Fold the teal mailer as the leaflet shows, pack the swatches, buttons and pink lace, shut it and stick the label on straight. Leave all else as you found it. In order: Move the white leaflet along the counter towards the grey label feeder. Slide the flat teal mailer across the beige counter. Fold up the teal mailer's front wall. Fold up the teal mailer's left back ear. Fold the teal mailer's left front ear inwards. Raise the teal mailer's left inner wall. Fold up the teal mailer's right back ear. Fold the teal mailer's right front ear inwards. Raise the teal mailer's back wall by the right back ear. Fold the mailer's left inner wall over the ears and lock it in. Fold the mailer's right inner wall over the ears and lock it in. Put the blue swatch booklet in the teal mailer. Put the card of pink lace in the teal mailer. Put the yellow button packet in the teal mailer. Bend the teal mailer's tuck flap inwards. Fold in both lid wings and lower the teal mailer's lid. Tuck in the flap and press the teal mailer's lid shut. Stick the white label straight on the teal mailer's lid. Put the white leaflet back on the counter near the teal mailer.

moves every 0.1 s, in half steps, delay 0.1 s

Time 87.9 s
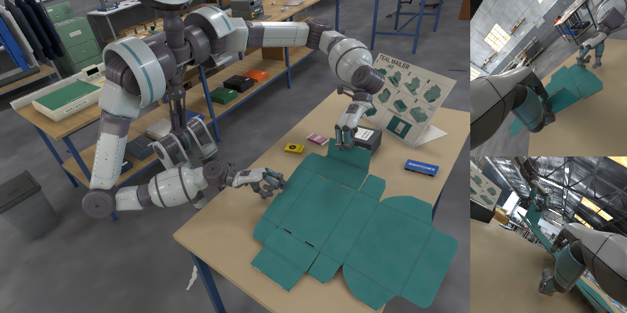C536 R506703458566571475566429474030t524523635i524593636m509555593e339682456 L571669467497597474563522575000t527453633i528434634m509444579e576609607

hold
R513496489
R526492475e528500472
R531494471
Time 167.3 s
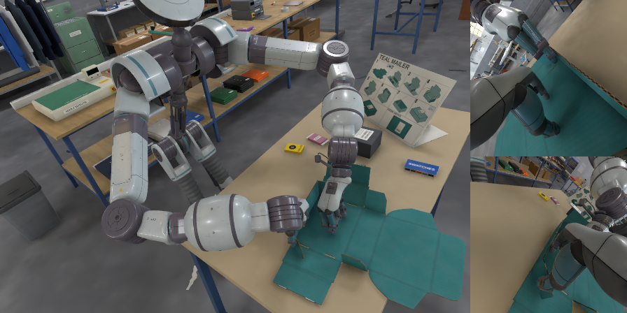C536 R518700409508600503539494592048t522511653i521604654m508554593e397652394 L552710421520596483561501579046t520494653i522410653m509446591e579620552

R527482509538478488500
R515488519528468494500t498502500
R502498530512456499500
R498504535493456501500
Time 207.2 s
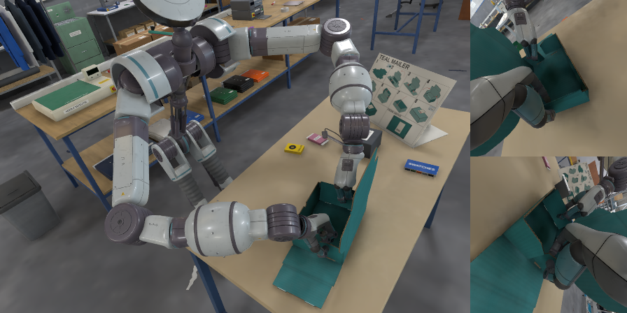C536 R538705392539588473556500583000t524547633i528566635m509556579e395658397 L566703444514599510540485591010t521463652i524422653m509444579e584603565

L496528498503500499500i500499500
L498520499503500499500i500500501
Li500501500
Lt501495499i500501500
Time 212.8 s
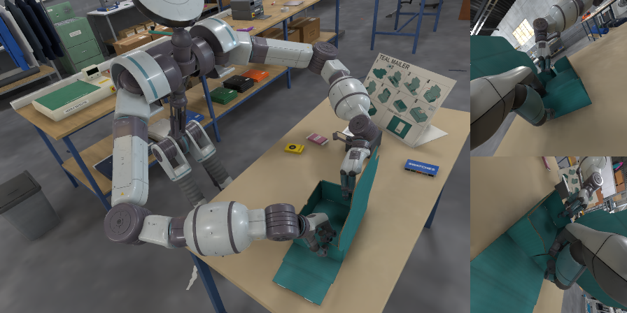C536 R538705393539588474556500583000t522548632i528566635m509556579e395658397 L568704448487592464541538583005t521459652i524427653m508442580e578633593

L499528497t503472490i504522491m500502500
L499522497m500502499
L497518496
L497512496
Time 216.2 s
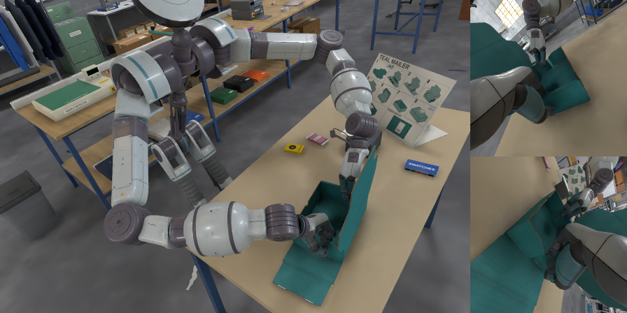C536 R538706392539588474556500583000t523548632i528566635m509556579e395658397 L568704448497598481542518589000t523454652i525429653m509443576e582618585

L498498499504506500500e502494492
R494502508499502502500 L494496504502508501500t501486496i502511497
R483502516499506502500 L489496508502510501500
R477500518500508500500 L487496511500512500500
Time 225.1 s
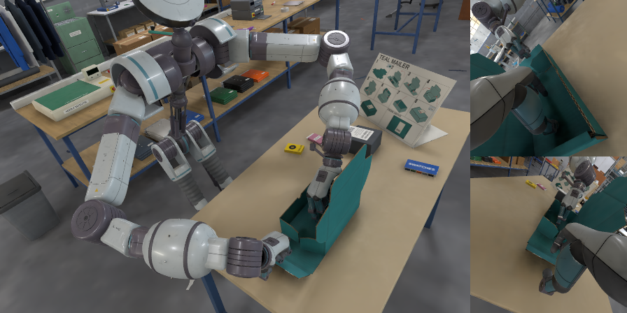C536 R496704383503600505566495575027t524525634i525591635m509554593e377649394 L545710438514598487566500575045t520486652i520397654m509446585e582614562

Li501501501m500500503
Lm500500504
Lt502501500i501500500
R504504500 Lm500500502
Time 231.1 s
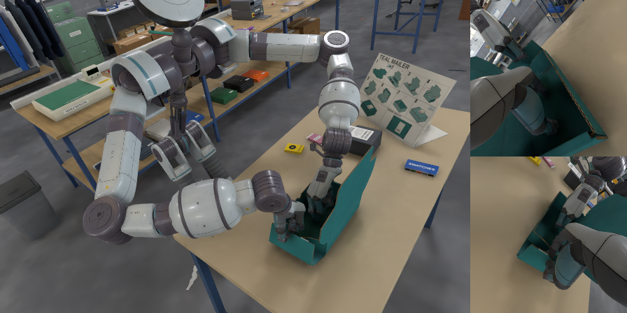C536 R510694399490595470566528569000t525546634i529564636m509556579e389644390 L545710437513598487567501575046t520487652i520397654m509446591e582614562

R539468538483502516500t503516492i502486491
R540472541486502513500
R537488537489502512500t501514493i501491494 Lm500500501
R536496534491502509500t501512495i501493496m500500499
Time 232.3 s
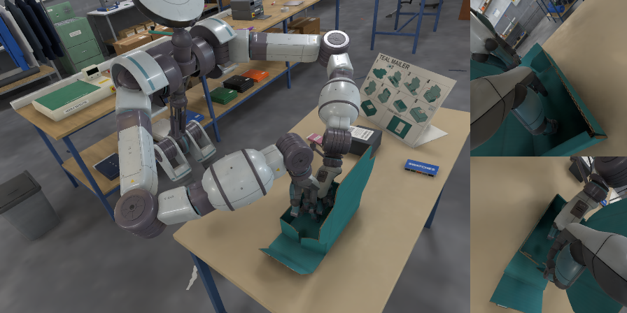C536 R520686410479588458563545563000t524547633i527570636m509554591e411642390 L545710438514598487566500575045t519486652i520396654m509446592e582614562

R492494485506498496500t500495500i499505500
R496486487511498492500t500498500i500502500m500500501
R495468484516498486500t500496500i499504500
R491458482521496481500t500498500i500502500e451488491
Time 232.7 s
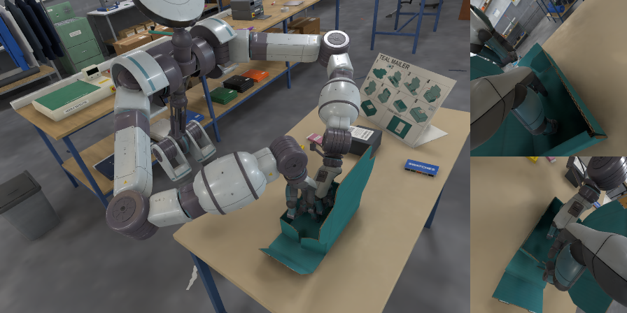C536 R518682408483591463564538566000t524543633i527574636m509555593e407641390 L545710438513598487566500575045t519486652i520396654m509446592e582614562

R490468477523498482500t500495500i499505500
R487490469521500486500t500499500i500501500
R482508461517500489500t500496500i499504500
R477516457515498488500t500499500i500501500
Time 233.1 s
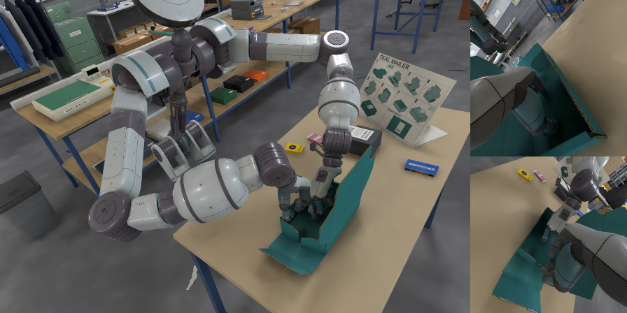C536 R515677403497598478567518572006t524540633i526578635m509554593e393641388 L545710438514598487566500575045t519486652i520396654m509446592e582614562

R476518459518498487500t500495500i499504500
R475518456517500489500t500498500i500501500
R475520456517500489500t501496500i500504500
R477520457517500489500t501498500i500501499
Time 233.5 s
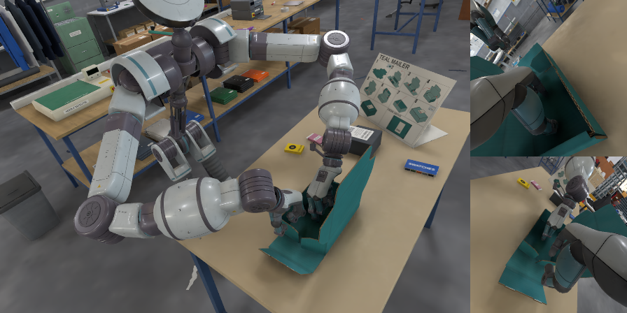C536 R509679396506599489568504574011t524536633i526581636m509554593e385642389 L545710438514598487566500575045t519486652i520396654m509446592e582614562

R477520457515498488500t500495500i499504499
R478518455515498488500t500498500i500501500
R475520456517500489500t500496500i500504500e467504508
R475520456517500489500t500498500i500502500
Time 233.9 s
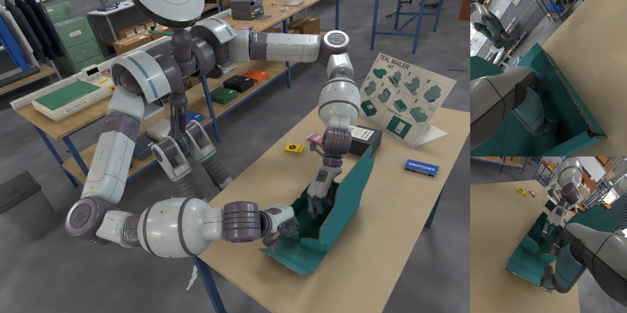C536 R504683387516599501566488574016t524532633i526584635m509554593e376645391 L545710438514598487566500575045t519486652i520396654m509446592e582614562

R477518457515500488500t500495500i499505500
R477520457515500488500t500498500i499502500
R477520457517500489500t500496500i499504500
R477520457517498489500t500498500i500502500
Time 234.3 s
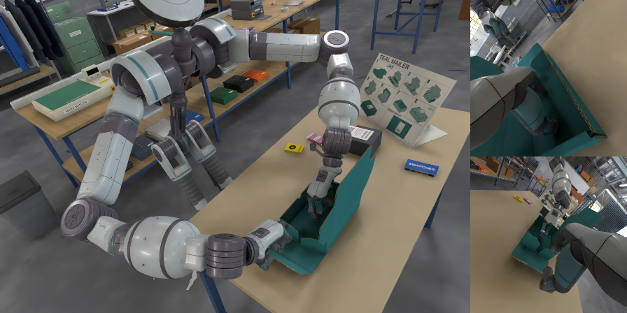C536 R497686378527595515564471571023t524528633i525588635m509554593e370647394 L545710438514598487566500575045t519486652i520396654m509446592e582614562

R477522457515498488500t500495501i499505501
R477520457515500488500t500498500i500502500
R480520460514500489500t500496503i499504503
R483518467513498493500t496494509i499504507e505506503
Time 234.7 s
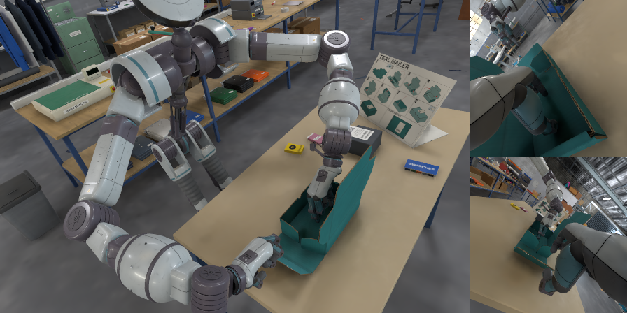C536 R492689371535590525560458568028t524525633i524592636m509554593e369651396 L545710438514598487566500575045t519486652i520396654m509446592e582614562

R492512480507500495500t496491514i497509513
R500504491503500499500t498491514i498509515
Rt501490511
R506504496t503490506i500508505
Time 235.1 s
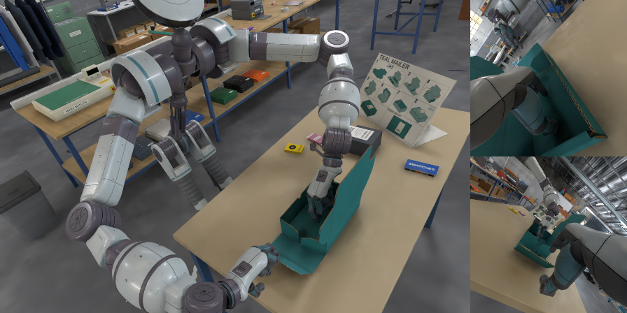C536 R490690368538588530558453566047t521512651i521604653m509554593e370652396 L545710438514598487566500575045t519486652i520396654m509446592e582614562

Rt501493502i500507501
Rt501496500
Rt503497500i500503500
Rt502496501i500504501
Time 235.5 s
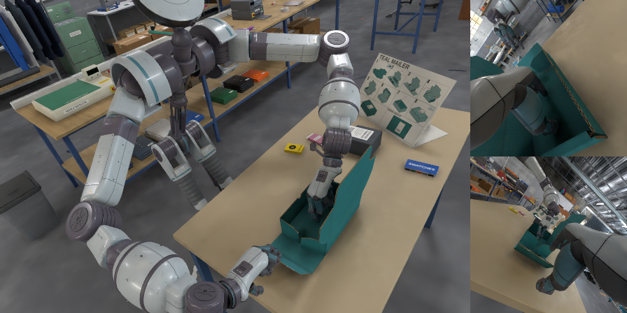C536 R490690368537588529558453566057t524505653i521611654m509554593e370652396 L545710438513598487566500575045t519486652i520396654m509446592e582614562

Rt500492501i500509501
Rt497487500i500511500
Rt497486498i500513498
Rt498490498i500509498
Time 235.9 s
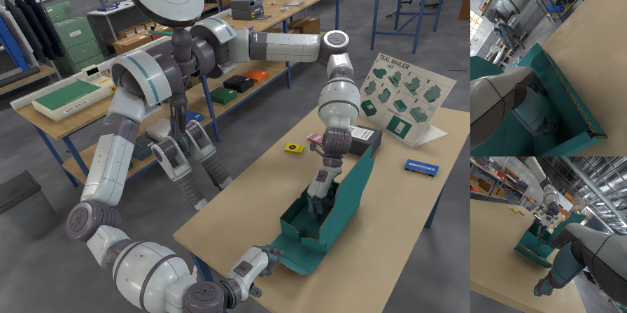C536 R490690368537588529559453566075t523493654i521622655m509554593e370652396 L545710438514598487566500575045t519486652i520396654m509446592e582614562

hold
hold
hold
R504504500500500500500t500501500i500499500 L504510509504498502500
R504504502t500506502i500497501 L503484511
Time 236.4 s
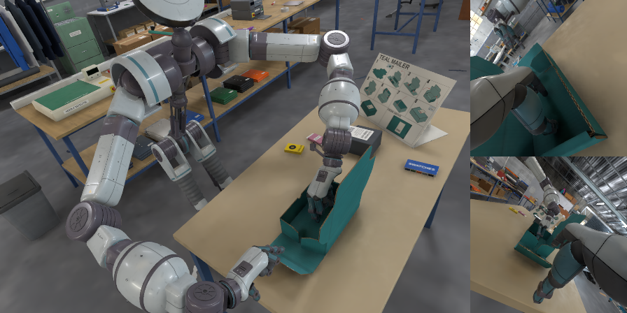C536 R491690368537588529559453566084t521487652i521627653m509554593e370652396 L545710438513598488566500575046t520486653i520395654m509446592e582613563

R503502504t500511503i500493502m500500498 L501458503499498502500t501504501i501499501m500500501e505474512
R501498507499498497500t500505501i500499500m499500500 L496440494t500502500i500499500
R497500510i500498500m499500500 L492452485496498503500t500505500i500496500
R498502508t500505501i500494502m500500499 L493468474495498506500t500502500i500498500
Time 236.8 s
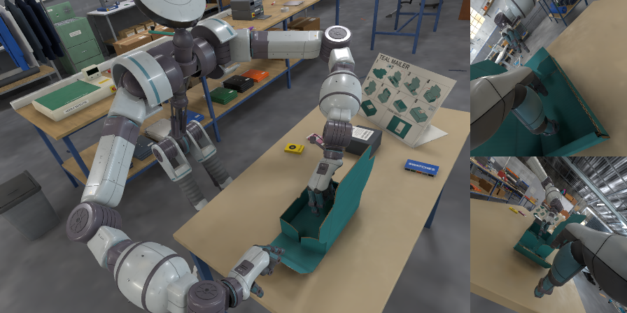C536 R491690369538588529557453567073t522495654i521622655m508554592e369652396 L545701438512598487565502576049t521489653i521395655m509446592e583609565

R502504505t500499499i500498500m501500501 L497478467495500506500t500505500i500495500
R504504506t500502499i500497499 L496480464495500506500t500501500i500499500
R501504507500498500500m500500501 L494480463492500507500t500504500i500496500
R499504506t500503500i500497500 L490482463492500507500t500502500i500498500e496506482
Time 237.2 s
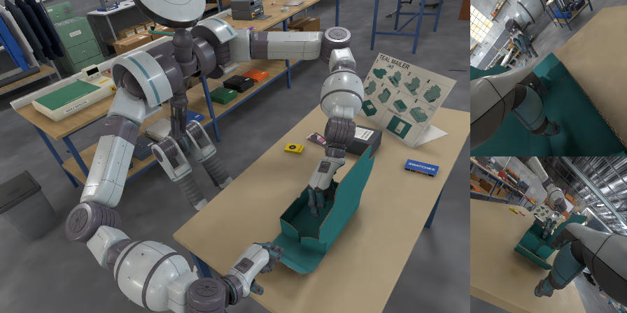C536 R491690370538588529557453567069t522496653i522617655m509554593e368652397 L544695430508598483564508576054t521493653i521391655m509446593e583610562

R499502506501498498500t500505500i500497500 L483486458493500505500t500505500i500495500
R499502506t500506501i500493501m500500499 L475490451493500505500t500502500i500498500
R499506506t500501500i500499500m501500500 L462504442492500507500t500505500i500496500
R501502507t500502500i500498500m500500501 L455508434490500506500t500502500i500498500e485522445
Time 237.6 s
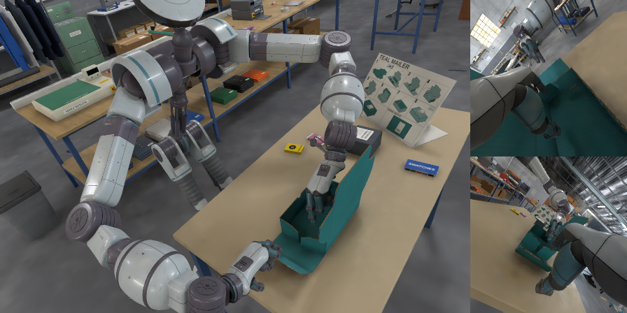C536 R491690372538587530556452568061t522502654i522612655m508554593e368652397 L539692420503597478564515575060t521497653i521387655m509446593e581612556

R501502507t500502499i500498499m500500501 L461528449494500504500t500505500i500495500
R501502507499498497500t500505500i500497500 L475542469495500502500t500507500i500493500
R501500507i500496500 L497548496498500499500t500510500i500492500
R501500507t500505500i500494500 L513542518504500497500i500494499
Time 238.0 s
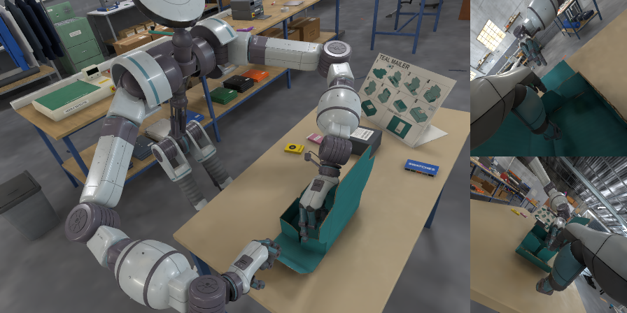C536 R491691373539587530555452568057t522505653i522610655m509554593e368653397 L532699410501597474564520574072t521504653i521379655m509446593e578618546

R501500507i500496500 L528524533505498496500e506496519
R501502507t500505500i500495500 L534516540507500495500i501499500e510484525
R501500507501500498500t500504500i500495500 L534512538512500490500e508476515
R501502507501498498500t500506500 L529518535514500489500i501497499e504476505
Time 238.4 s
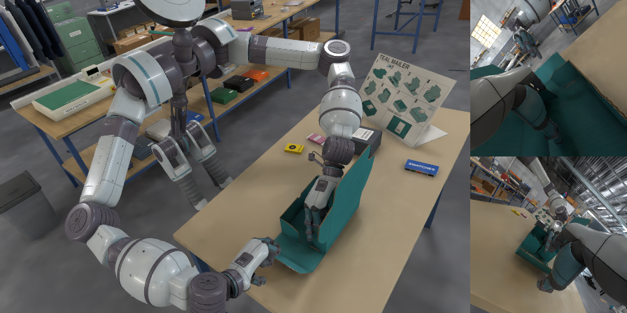C536 R492690375539587530555452568049t522510653i522604655m509554593e367653398 L538704418505597478564514575079t521510653i521376655m509446593e579618550

R499502506t500504500i500495500 L519530523515500488500
R501502507t500505500i500495500 L511540513515500488500i500499500
R502502505498500499500i500495500 L503542504
R502502505t500505500i500495500 L501540503504500497500i499498499
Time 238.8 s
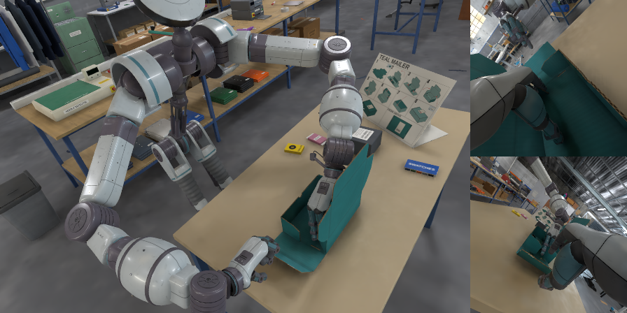C536 R492690376540587530554452569039t522516653i522597655m509554593e367653398 L542711422513598488565501576080t521510653i522374654m509446592e579615548

R501502507501498498500i500495500 L501528503t501499500m500499501
R502504505t499505500i500495500
R505506503i500496500 Lt503498501i500501501
R505506503500500500500t500505500i501495500 Lt504498501i501502501
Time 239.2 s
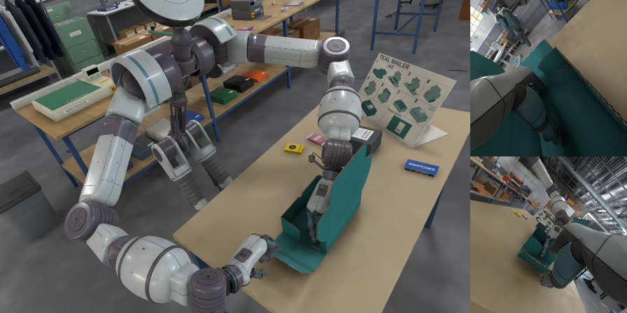C536 R492690378540586530553451569032t521521653i522592655m509554593e366654399 L542711423514598488565500576081t519511652i520373653m509445593e579615547

R504506505t500504500 L504526500i501503501
R506508505t500504500i500495500 Lt504497501i501501501
R511514510t500504500i500497500 Lt502493502i500505502m500499499
R514524512t500505500i500496500 Lt502489503i500509503m500500496
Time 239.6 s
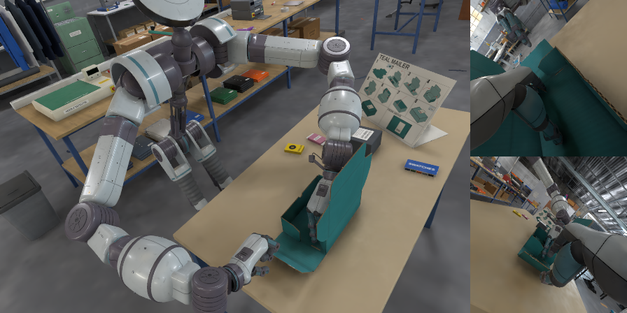C536 R493692380541586530553451569024t521526653i522586655m509554593e366655399 L542711423514598489565500576081t519510653i521372653m509446592e579615547

R518532514t500505500 Lt502486503i501513503
R519536516t500505500i500497500 Lt502486503m500500496
R519536516t500505500e509514505 Lt502484503i501514504m500500496
R518532514t501507499i501493499m500500498e507510504 Lt502487502i501511503m500500496
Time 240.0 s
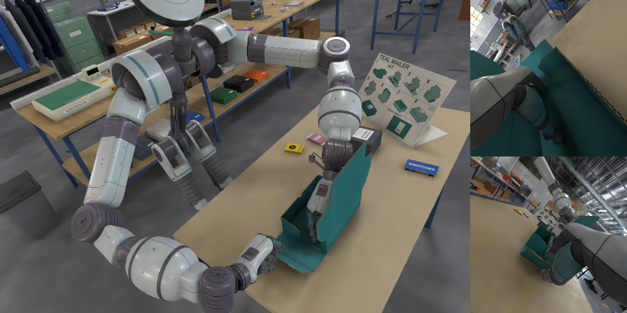C536 R496698384540586530553451569017t521531653i523583655m509554593e368658401 L542711423514598488565500576080t519509653i521373653m509446587e579615547

R512518508498500499500t501516496i502483496m500499496 Lt502490502i501509503m500500496
R507508504t500501500i500498500m499500500 Lt502492501i501507502m500500496
R504502500499500502500t499500501i499501501m500500501 Lt502493502i501506502m500499498
R505500498498500504500t499497502i499503502 Lt502492502m500499500
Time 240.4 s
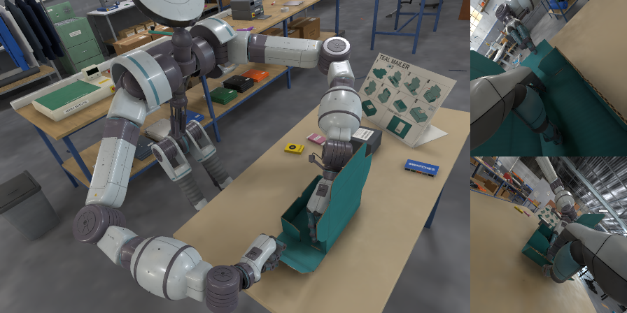C536 R497701386540587530553452570006t522538653i524576654m508554592e369659401 L542711423514598489565500576080t519510652i520373654m509446582e579615547

Rt500502501i500498501m500500501 Li501505502m500500502
R503502499499500502500t500505500i500496500 Lt502493501m500500503
R503502499499500502500t500506500i501496500 Lt502494501i501503501m500500504
R504502500496500503500t500508498i501493498m500500499 Lm500500504
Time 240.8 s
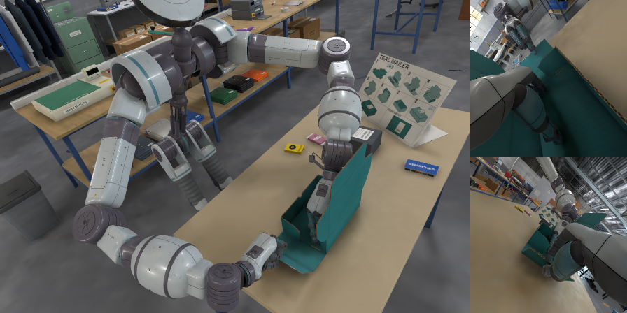C536 R498701386539587528553453571002t522541653i524573655m508554593e369659401 L542711423514598489565500576081t519510652i520374654m509446584e579615547

Rt501516495i502484495m500500496 Lm500500503
R505500498t500501500i500499500m500501500 Lt502494502i501502501m500500503
Rt500501500i500499500m500500501
R504502497t501513495i502488495m500500499 Lm500500503
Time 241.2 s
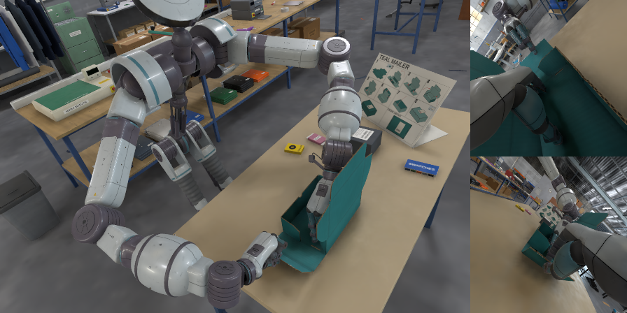C536 R498701387538588527554455571000t522546652i525568654m508555591e369658400 L542711423514598489565500576080t519510652i520373654m509446588e579615547

Rt503525490i505477490m500500496
R504504497499500502500t503526489i505475488
Rt503526489i505475488m500500496 Lt502494501i501504501
Rm500500496 Li501505501m500499499
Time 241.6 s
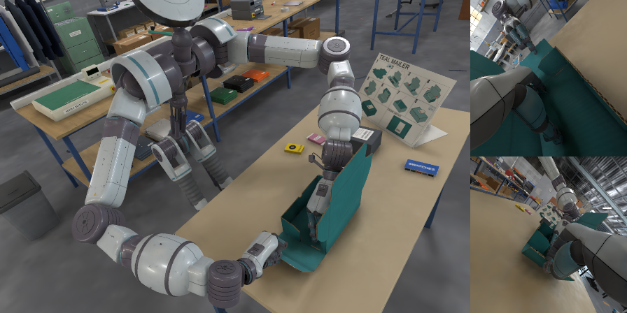C536 R498701387538589527554455571000t522549652i525567653m508555588e369658400 L542711423514598489565499576080t519510653i521373653m509446590e579615547

Ri505475488m500500496 Lt502493501i501506502m500499498
Rm500500496 Lm500500497
R500502496
Rm500500496 Lm499500500
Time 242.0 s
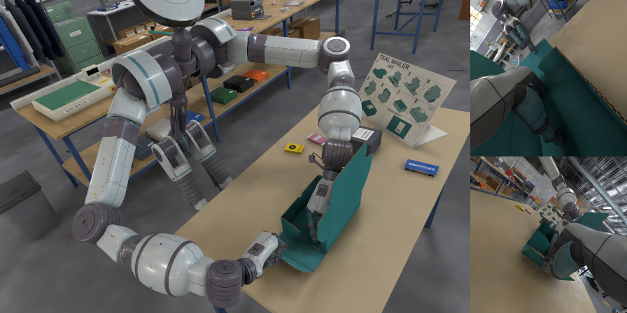C536 R498701387538589527554455571000t522549652i525567653m508555583e369658400 L542711423514598489565499576081t519510652i521373653m509446588e579615547

R500502496500500500500 Lt502493502i501505502m500500501
hold
Rm500501498 Li501504501m500500502
Lt502494501
Rt501513495i502487495m500500499
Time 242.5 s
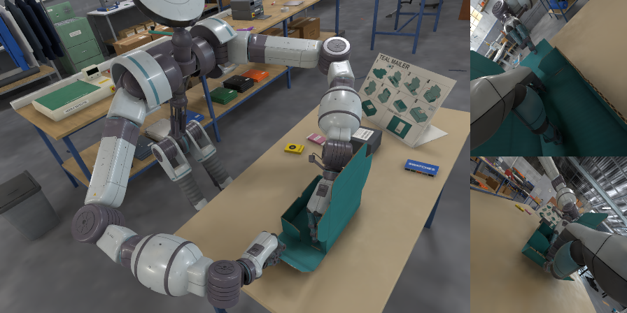C536 R498700386538588527554455571000t522549652i525567653m508555579e369658400 L542711422514598489565499576080t519510652i521374654m509446588e579615547

Rt499500500i500499500m500499501 Lm500499502
Rt500499500i500501500
hold
Rt500500499i500500499 Lm500499502
hold
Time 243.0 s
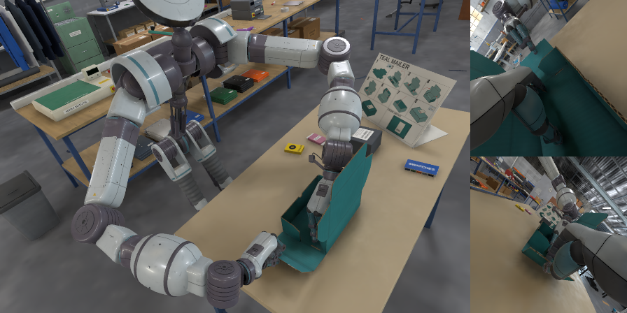C536 R498700386538588527554455571000t522547652i525569654m508555580e369658400 L542711423514598489565500576080t519510652i521374654m509447589e579615547

R504504500t500499500i500501500
R506506501503500499500i500501500
R508508502t500499501i500502501m500500513
R512510504503500499500t500503500i500499500m500500510
R512508504t501510497i501491497m500500504
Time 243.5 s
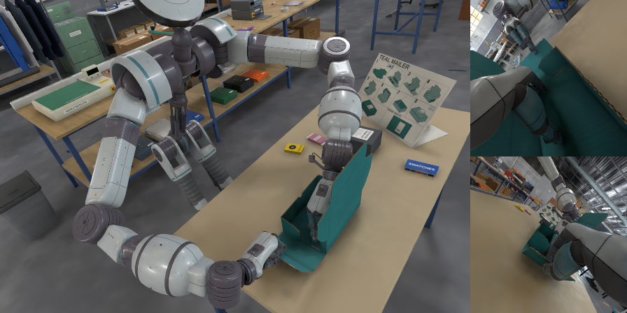C536 R498701387539588528554454571000t522545652i525570654m508554583e369659401 L542711423514598489565500576080t519510652i521374654m509447589e579615547

R507504504499500502500t502518494i503483494m500500496
R505500503496500503500t502517493i503483493
R506500501495500504500t503525489i505476489m500500496
R504502500m500500496
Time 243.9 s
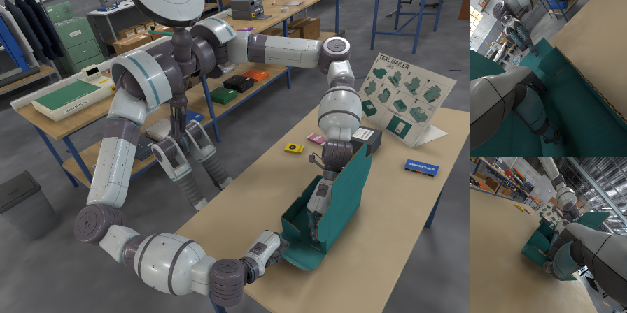C536 R500701388538588527554455571000t522549652i525567653m509554586e370659401 L542711423514598489565500576080t519510652i521374654m509447589e579615547

Rm500500496
Ri505476489m500500496
Rm500501497
hold
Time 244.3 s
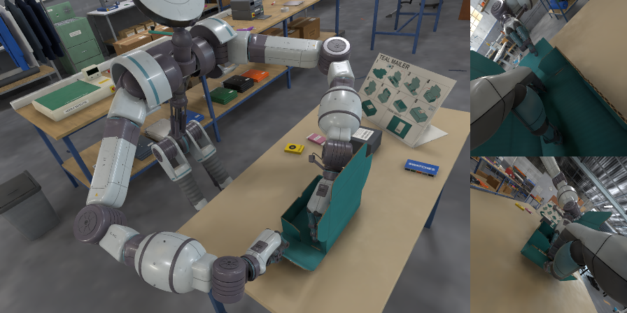C536 R500701388537589526555456572000t522550651i525567653m509554581e370659400 L542711423514598489565500576080t519510652i521374654m509447589e579615547

hold
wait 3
R507494504493502505500
R512484511486502511500
R517474515483502516500
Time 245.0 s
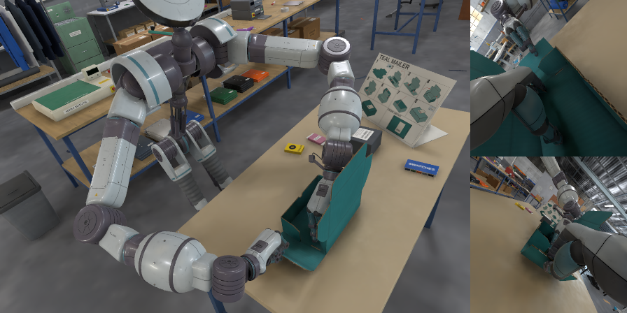C536 R500701389536590524556459572000t522550651i525567653m509555579e370658400 L542711422514598489565500576080t519510652i521374654m509447589e579615547

R518474518482502518500
R519476519481502515500e511466479
R519476519481502515500
R519476519483504516500
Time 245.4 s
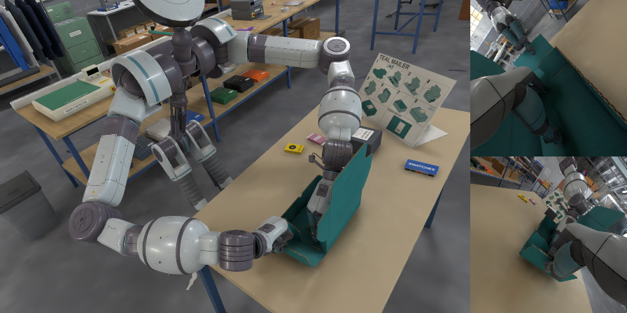C536 R504695392525596510561476575000t522550651i525567653m509555579e371651396 L542711423514598489565500576080t519510652i521374654m509447589e579615547

R521478520484504514500
R522480523485502512500
R522480523486502513500
R522482523487502511500
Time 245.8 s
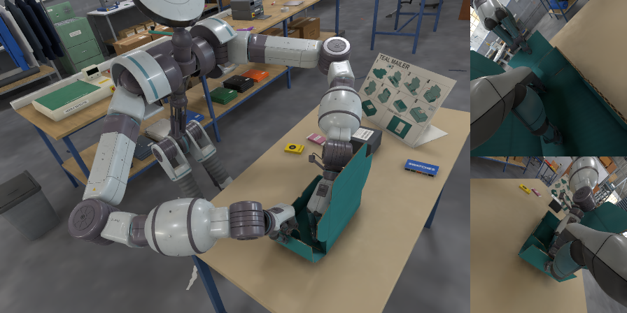C536 R507690396515599497565493576000t522550651i525567653m509555579e376647393 L542711422514598489565500576080t519510652i521374654m509447589e579615547

R524484524487500511500
R524486524490500511500
R524486524491500509500
R524488524492500507500
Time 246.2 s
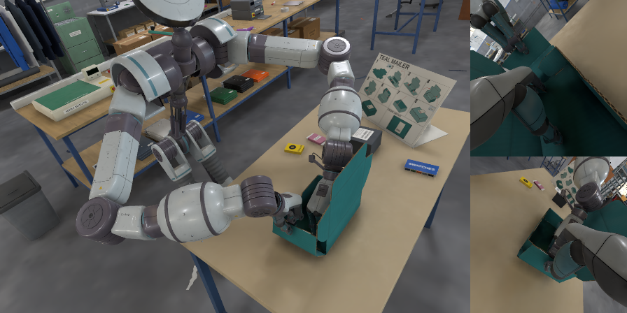C536 R511686401506599488566505575000t521550651i525567653m509555579e384645391 L542711422514598489565500576080t519510652i521374654m509447589e579615547

R524490524495502506500
R524492524495502504500
R522494523495500504500
R513498514
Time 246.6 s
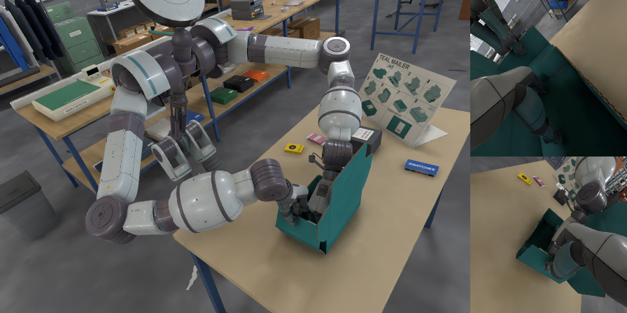C536 R516683406501598482567513574000t521551651i525567653m509555579e391644390 L542711422514598489565500576080t519510652i521374654m509447589e579615547

R507500504
hold
hold
R512500508
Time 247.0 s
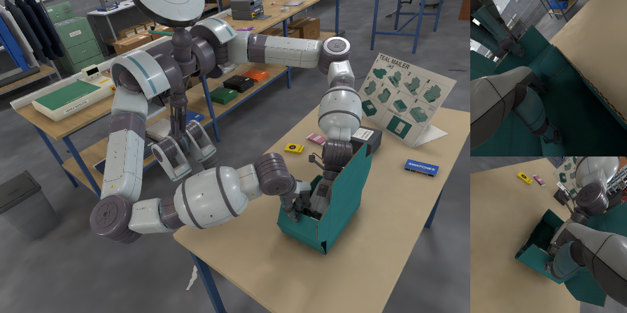C536 R518683408500598481566514573000t521551651i525567653m509555579e394644390 L542711422514598489565500576080t519510652i521374654m509447589e579615547

R520498517499498502500t504520492i504478489m500501499
R517500511500498500500t504516494i504481492
R505502498504498497500t502511497i501487495
R489504486507498495500t499504499i498495498m500499500
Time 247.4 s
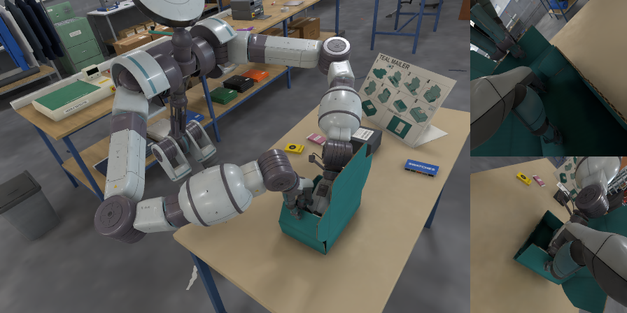C536 R520682410500598480566515574000t523551651i529568654m509556579e397645390 L542711423514598489565500576080t519510652i521374654m509447589e579615547

R480506474508498493500t498500500i498500500m500499501
R480506469510498494500t499500499i499500499e461496498
R482508473510500494500i499498499
R488506476508500493500i500499499
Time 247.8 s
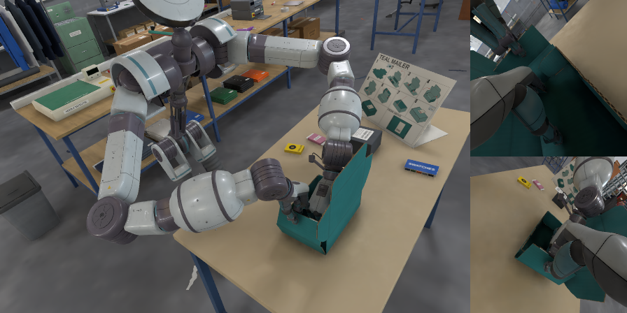C536 R516683407505599486565508575000t521549651i525570654m509555579e390645390 L542711422514598489565500576080t519510652i521374654m509447589e579615547

R489506478508498493500t500499500i500501500
R488506480507498495500t500494500i499506500m500500501
R488506480507500495500t500494501m500500502
R489506481507498495500t500492501i499507501m500501504
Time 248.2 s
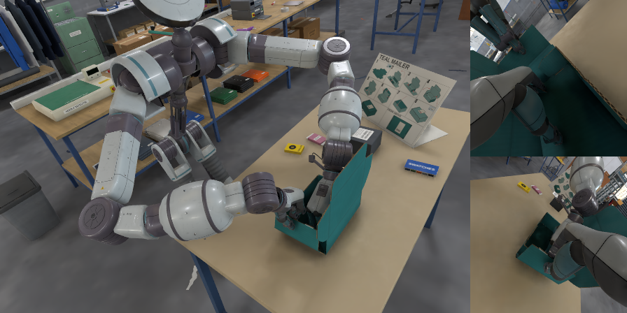C536 R513684402511599492565499576000t521545651i524573654m509555580e383645391 L542711422514598489565500576080t519510652i521374654m509447589e579615547

R489502481510498494500t500495501m500501505 L504522502
R489484478511498492500t500493501i499507501m500499508 L504506506e502496505
R487468477514498489500t500496501i499503500m500499507 L504488513i500503501m499499502
R483462476515498488500t500494501i499505500m500498505 L504474518t502496501
